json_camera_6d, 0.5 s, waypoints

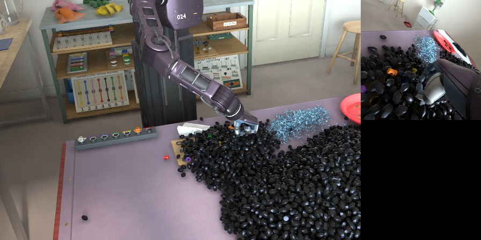R 217 51 1303, 4 84 53, 91 -25 32, 0, tips 15 30 90, 15 49 92, 5 36 63, -8 34 56, -18 33 50. Base. Camera 733, -7 -87 -49
{"arm": {"position": [0.217, 0.051, 1.303], "rotation": [-0.404, -0.475, 0.782, 0.914, -0.247, 0.322], "gripper": 0.000, "thumb": [0.015, 0.030, 0.090], "index": [0.015, 0.049, 0.092], "middle": [0.005, 0.036, 0.063], "ring": [-0.008, 0.034, 0.056], "little": [-0.018, 0.033, 0.050]}, "base": [0.000, 0.000, 0.000]}

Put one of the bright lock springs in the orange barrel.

{"arm": {"position": [0.219, 0.052, 1.304], "rotation": [-0.403, -0.475, 0.783, 0.914, -0.246, 0.321], "gripper": 0.000, "thumb": [0.014, 0.034, 0.089], "index": [0.016, 0.042, 0.091], "middle": [0.005, 0.036, 0.061], "ring": [-0.008, 0.034, 0.054], "little": [-0.017, 0.033, 0.049]}, "base": [0.000, 0.000, 0.000]}
